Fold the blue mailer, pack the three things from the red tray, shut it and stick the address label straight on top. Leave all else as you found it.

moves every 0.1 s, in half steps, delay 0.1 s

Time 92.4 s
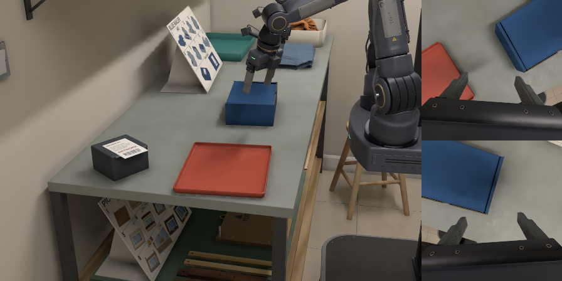C524 R550632744485599503485495599095e627546716 L528633661480596518568500574088e612548656

R514496529493552500500 L511490420490424483500e483544585
R514498529493546500500 L511490430493432485500e474546577
R509498516494528501500 L508494457497458491500
hold
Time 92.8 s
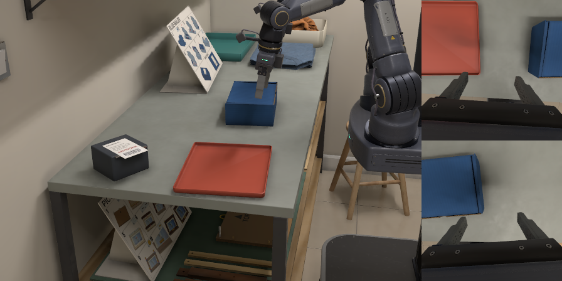C524 R552631751486599503520500598095e625546714 L530631646486599504523500597088e610556671

L502500497
R503498499
hold
hold
B499504494
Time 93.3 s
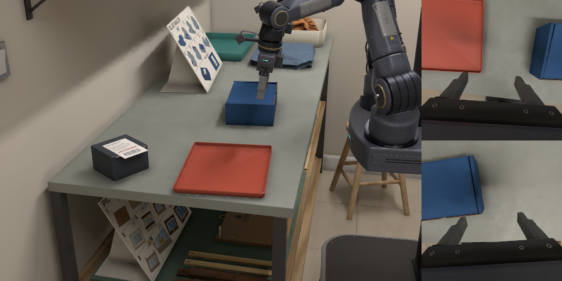C524 R552631751486599502521501598095e626546714 L530631645486599503521500598088e609557672

B498514480
B496526462
L502500494500500500500 B495536448
B494541441
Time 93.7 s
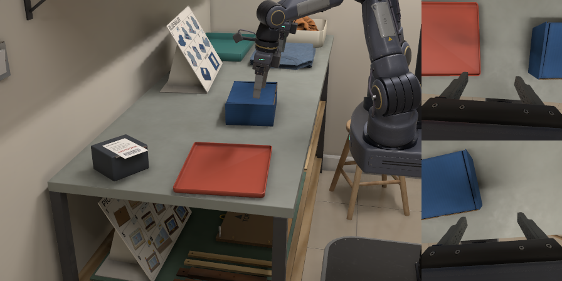C524 R558631751486599503528501596095e628546710 L527631648487599504528500596088e608557669

B494539443
B495531454
L502498504 B497520470
hold
